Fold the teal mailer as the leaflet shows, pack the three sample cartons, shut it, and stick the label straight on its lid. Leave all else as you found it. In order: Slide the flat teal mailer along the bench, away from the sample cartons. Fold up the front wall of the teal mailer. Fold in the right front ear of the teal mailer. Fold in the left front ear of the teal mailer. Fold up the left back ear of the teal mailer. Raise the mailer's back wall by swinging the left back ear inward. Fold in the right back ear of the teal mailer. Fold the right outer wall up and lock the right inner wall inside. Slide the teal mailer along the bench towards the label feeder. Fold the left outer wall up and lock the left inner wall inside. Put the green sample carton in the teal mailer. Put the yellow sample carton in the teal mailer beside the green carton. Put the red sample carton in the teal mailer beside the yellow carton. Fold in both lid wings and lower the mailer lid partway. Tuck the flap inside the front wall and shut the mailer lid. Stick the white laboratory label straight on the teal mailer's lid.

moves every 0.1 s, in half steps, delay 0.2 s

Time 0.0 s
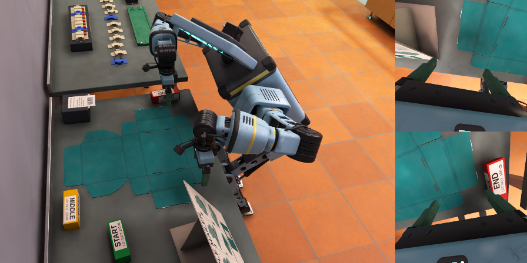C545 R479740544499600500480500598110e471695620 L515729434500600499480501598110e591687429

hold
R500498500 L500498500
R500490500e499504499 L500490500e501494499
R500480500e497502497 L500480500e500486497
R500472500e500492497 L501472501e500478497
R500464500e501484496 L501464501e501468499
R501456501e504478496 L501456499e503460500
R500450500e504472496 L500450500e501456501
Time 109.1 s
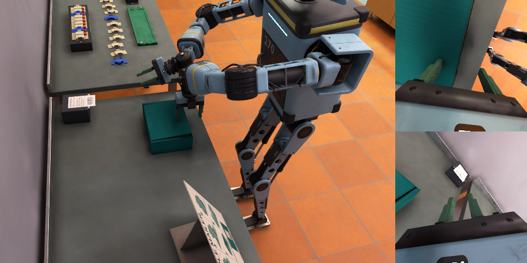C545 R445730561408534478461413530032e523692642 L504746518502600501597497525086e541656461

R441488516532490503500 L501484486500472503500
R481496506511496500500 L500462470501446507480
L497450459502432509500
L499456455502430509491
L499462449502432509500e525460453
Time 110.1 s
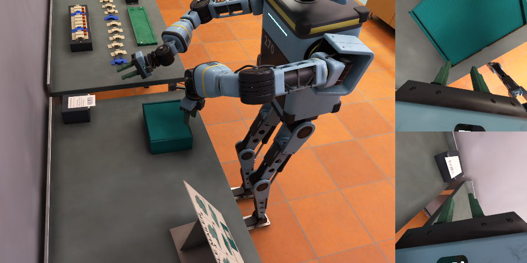C545 R426728565409537482463407493035e516682636 L505734501491600503545501590047e550645444

L505474441502432509500e533476465
L505474444501436507500
L503484465501460504500
hold
L499500499500498500500
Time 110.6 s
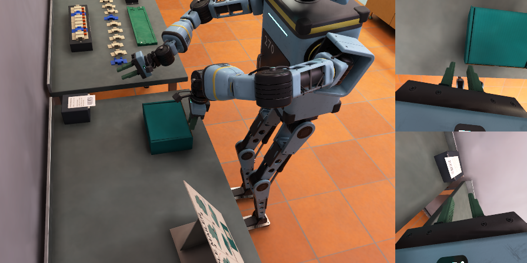C545 R426728565409537482463407493035e516682636 L506726486483599497484500599029e559638434

L499500501
hold
hold
L500502500
hold
hold
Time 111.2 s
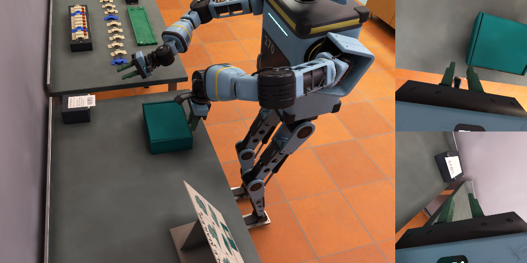C545 R426728565409537482463407493035e516682636 L506726484483598496477500597029e560638433

hold
B504502501
B515509502
B528516505
B537522507
B539523507
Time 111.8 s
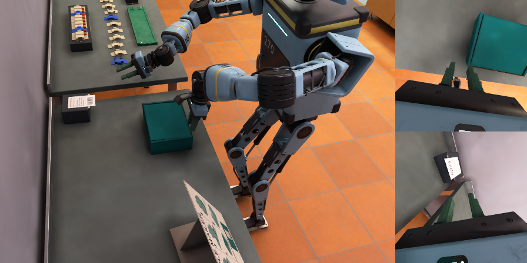C545 R425727564409537482464407493035e514682634 L505725483483598496477500597029e558638431

L499502499 B531518505
B517510503
L508494509499500501500
hold
hold
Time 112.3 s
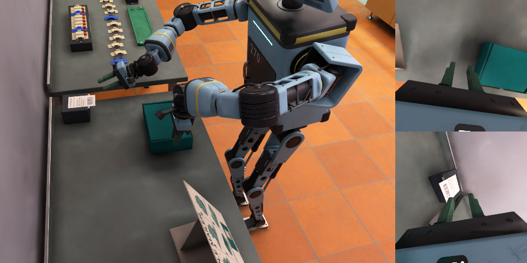C545 R409729544410538480463407492035e498682618 L491727465484599497475499597029e547638417

hold
hold
hold
hold
hold
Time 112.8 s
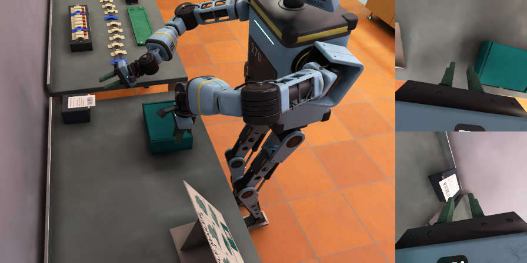C545 R410728546409537480463407492035e499682619 L492726467483598496475500597029e547638417

hold
R497508500 L495504507
R490540501500502500500 L482514543
R483570505 L465528581500502500500
R487558506 L455536601e435528586
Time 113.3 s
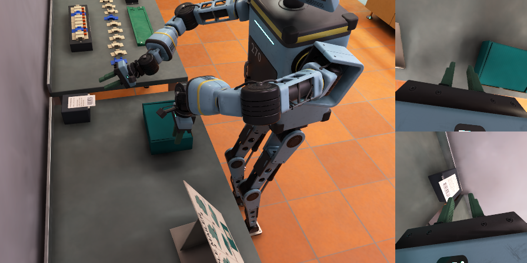C545 R410728546409537480464407492035e499682618 L492726467483598496475500597029e546638417

L454534605e439528594
L457532602e447532594
L463536594500502500500e457538588
L475520556
L489506521
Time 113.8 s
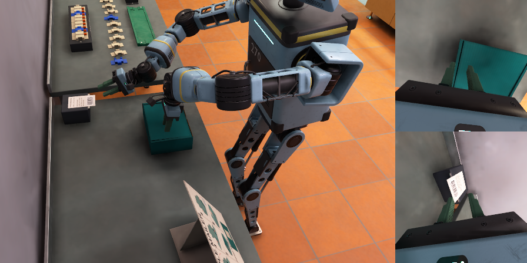C545 R408738546409537481463407492035e500688614 L481735492484599496476500597029e531646439

hold
hold
L502500499
hold
R489514496
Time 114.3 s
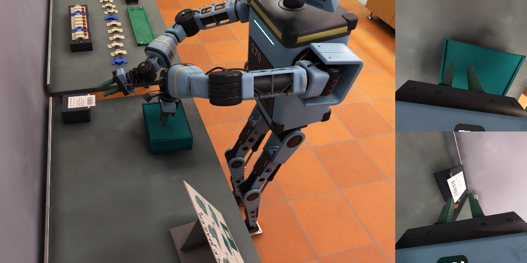C545 R408738546409537481464407492035e500688614 L477737499483599496477500597029e527649447

R468538491
R454552487
R451546490
R459526493500500500496
R475504496
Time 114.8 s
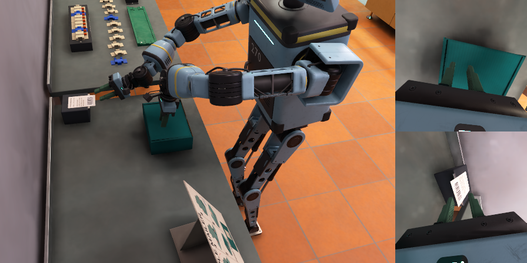C545 R400746544409537481463407492035e500693602 L477738499483599496477500597029e527649446

R487492498
hold
L500500500
hold
R500500500500500500470
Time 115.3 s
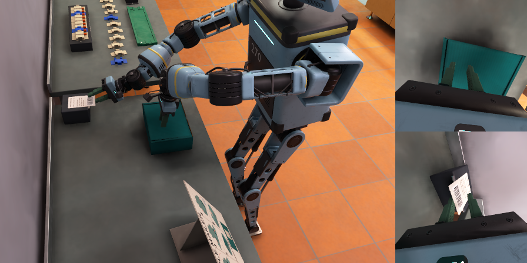C545 R396747543409537481463407492031e500693597 L477737499483598496477500597029e528649446

hold
hold
hold
hold
hold
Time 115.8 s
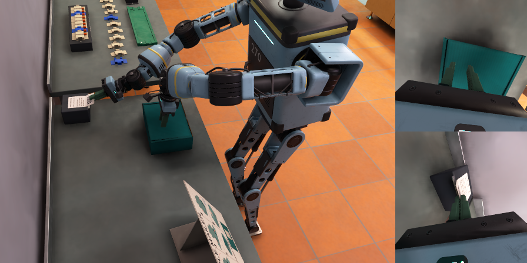C545 R395747543409537480464407492000e499693597 L477737499483598496477500597029e528649446

hold
hold
R501490502
R504474502
R513452502e490468540
R522436504e488458553
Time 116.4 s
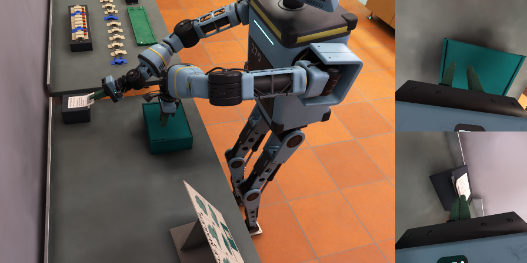C545 R396745543409537481463407492000e499691600 L477737499483599496477500597029e527649446

R531422508
R545424506
R571446490
R595474475500498500500
R608490469e511502530
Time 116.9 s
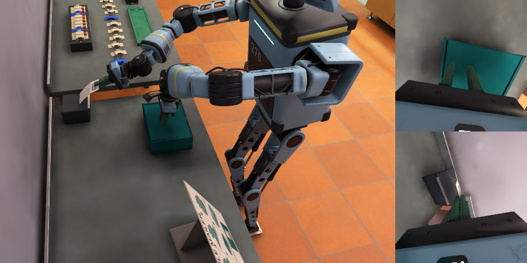C545 R407727544409537481463407492000e498682616 L477737499483598496477500597029e528649446

R610490470e509504522
R611492472e509510516
R614496475502498499500e509516511
R613496478e510518505
R612500479e510524496
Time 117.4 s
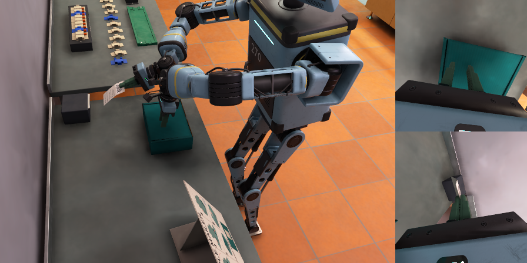C545 R434725538410538480463407492000e500683621 L477738499483599496477500597029e528649446

R612506476e509530486
R609510473e507534475
R610514467e507540462
R607518462500498500500e507546451
R605518456e511550440
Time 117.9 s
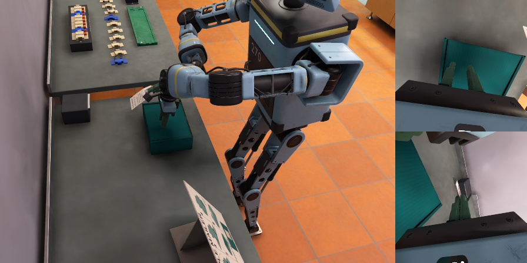C545 R464725532410538479463408492000e502689620 L477737499483599496477500597029e528649447

R595518457e515548436
R560510471
hold
R500502500
hold
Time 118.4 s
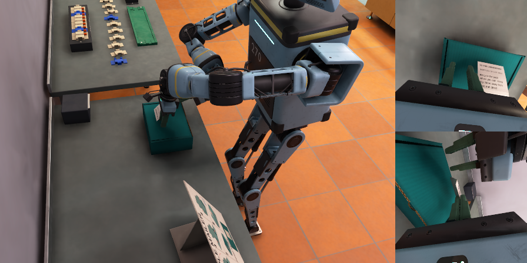C545 R487729523410538478463407491000e505701606 L477737499483598496477500597029e528649447

R500504500 L498500501
R497520503 L492504507
R495538507 L485510519
R504546507 L479514543
R514546507 L476518566
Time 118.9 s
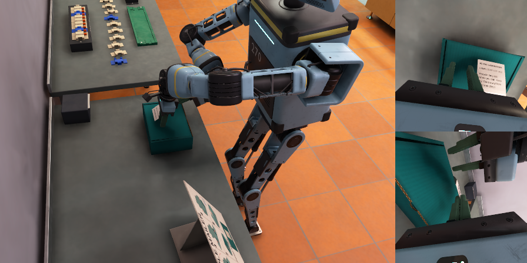C545 R486732524410538478463407491000e506701606 L476738500483598496477500597029e527649447

R517542504 L475524583
R513538502e509512498 L476528582e489536587
R507528502e503506497 L485532553e495528561
R504518502 L495534518
R503510500 L499532498
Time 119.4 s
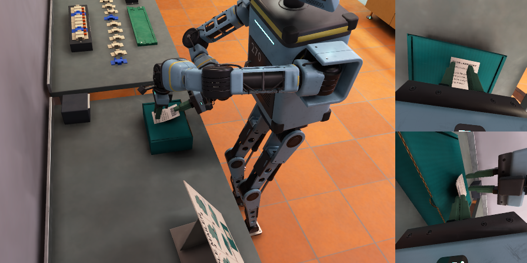C545 R489743525410538478463407491000e510706607 L470744519484599496477500597029e524658465

L499522498
L499516498
R502502499500498500513 L499516498
R504500499
R510496502500500500514
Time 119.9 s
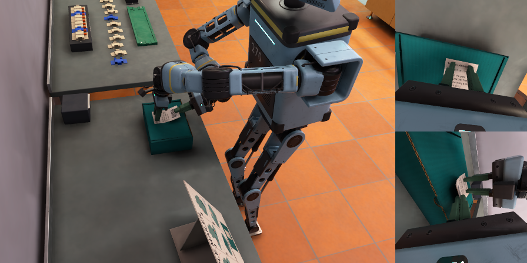C545 R489745525410538478464407491000e510707606 L469748519483599496477500597029e524662469

R525486507500500500500
R540480513500500500504
R551476525
R550476533
R530484525
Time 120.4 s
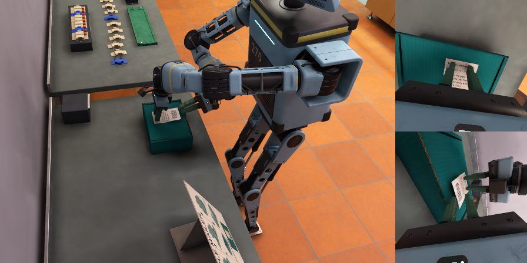C545 R497742527410538478463407491021e511708607 L469748519484599496477500597029e524662469

hold
hold
hold
hold
hold
hold
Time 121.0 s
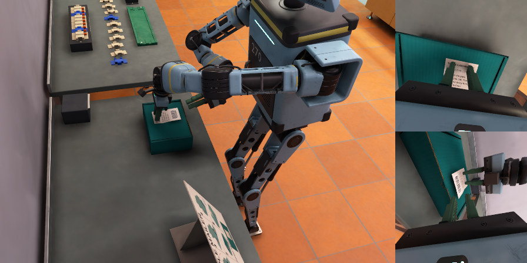C545 R502740531410538478464407491021e513709609 L469748519484599496477500597029e524662469

R496498501
hold
R497500500
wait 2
R497488500500500500516e512510511
R497476500500500500533e519516515 L500512500
R498470501e519516515 L503500500
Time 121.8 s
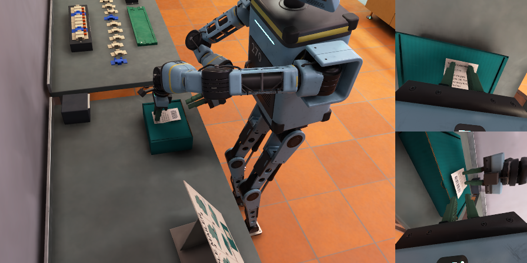C545 R502739531410537478464407491021e513709609 L469748519484599496477500597029e524662469

R497468500500500500529e518514511 L511486501
R499468498e516514510 L541486507
R502472499e518512508 L562496512
R503484500e511508506 L549514510
Re503500503 L525526507500500500500
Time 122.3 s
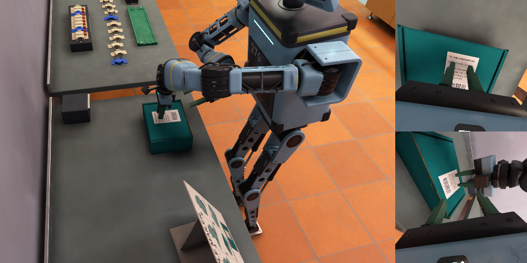C545 R502731531410538478463408491070e517713613 L475746521483598496477500597029e523659467

R486496499498500501500 L511532504
R485492498 L504526502
hold
L504514502
L506500500
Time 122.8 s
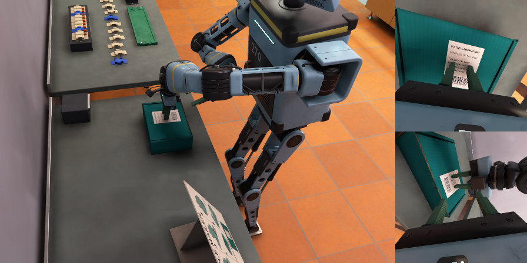C545 R503731532411539478463408489069e520715614 L479748521489599499476499597029e524660465

L514490504
L542494511
L566506517e497472500
L557522516
R475494498499504498500 L535532512
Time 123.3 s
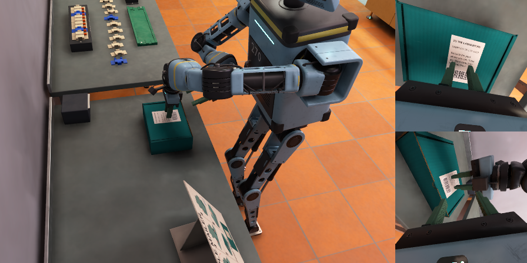C545 R504730532410537477464407490068e520715614 L483745522489599498475499597029e524657464

R475488496 L513534502
L508532501
hold
L507520499489504523503
L512492489
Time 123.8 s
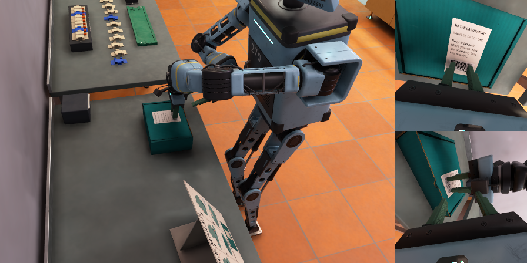C545 R504732532410537477465407490067e520715614 L488747524493600501474497597029e524658463

L516462476486506523516
L522458443489504523500
L528470417492502521528e517442432
L533476404e525448419
L539474402498504510530e533454413
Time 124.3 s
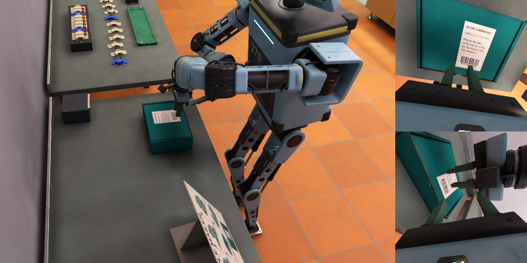C545 R502729531409536477465407491071e519715613 L492740516488599497475500597033e525651457

L536474402e540462406
L531476411500502503500e542470418
L521486445e527482449
L505494482
hold
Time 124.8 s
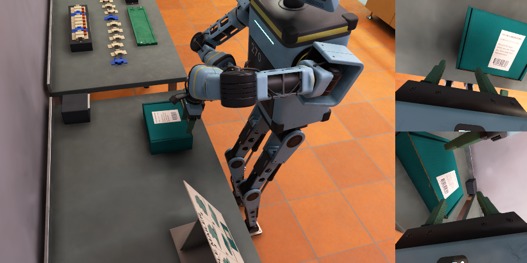C545 R502729531410537478464407491071e519714613 L502733492483598496476500597070e534640434

L498498501
hold
hold
R503502500
R503502500 L500502500
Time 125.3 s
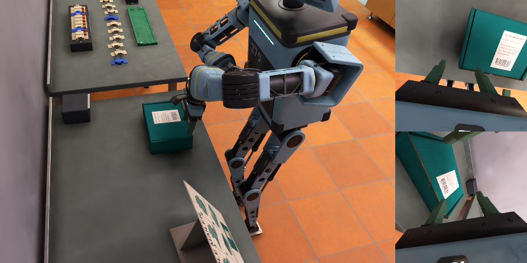C545 R502729531410537478464407491071e519715613 L502733491483598496476500597070e535639432

hold
R502500499
hold
hold
R480474496e503500503 L504470480
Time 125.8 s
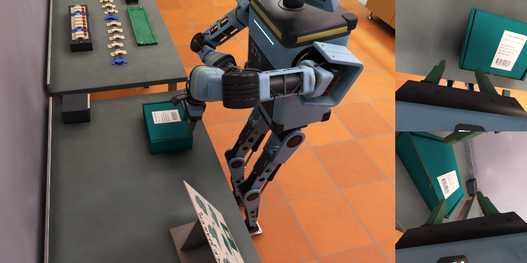C545 R502730531410537478464407491071e519715613 L502733491483598496476500597070e535639432

R462448490e496494501 L510442462
R455438489e481482493 L510428454
R455438489 L511438458
R454438490 L506462473
R458442492 L501486492
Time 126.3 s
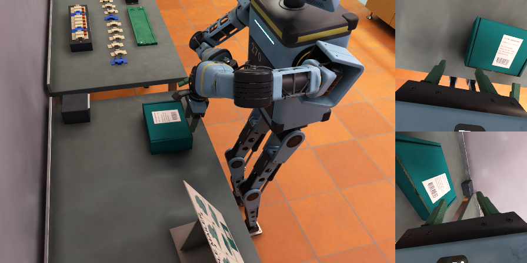C545 R493717529410538478464407491071e516712612 L504720482483598496476500597070e544630423

R475464496
hold
hold
hold
hold
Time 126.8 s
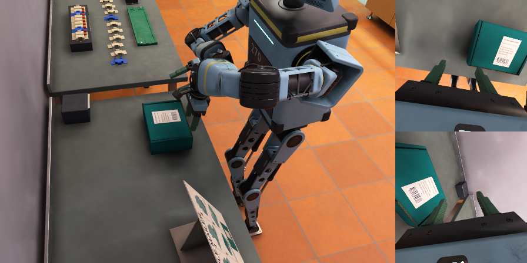C545 R488709528410538478464407491071e512709610 L505718481483598496477500597070e545630422

hold
R497502500 L498500501
hold
R498500501
hold
hold
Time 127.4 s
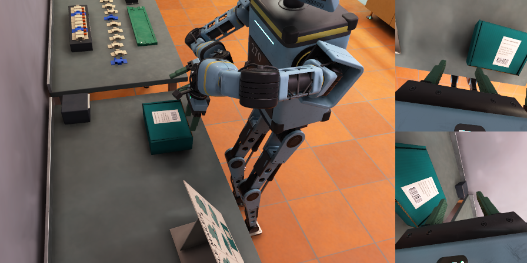C545 R487710528410537478464407491071e512709610 L504718481483598496476500597070e545630422

hold
hold
hold
hold
hold
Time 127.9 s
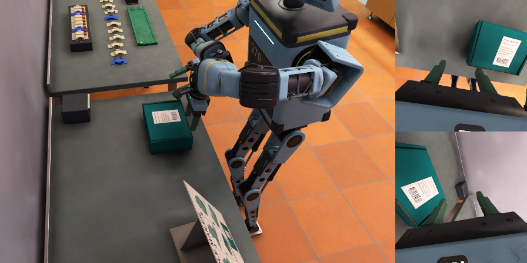C545 R487710528410537478464407491071e512709610 L504718481483598496476500597070e545630422

hold
hold
hold
hold
hold
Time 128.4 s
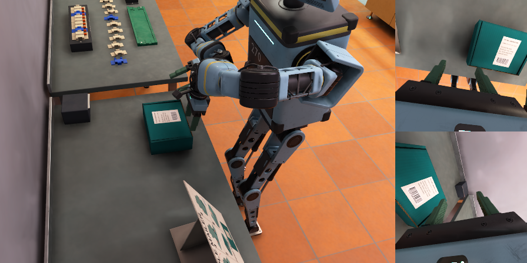C545 R487710528410537478464407491071e512709610 L504718481483598496476500597070e545630422

done
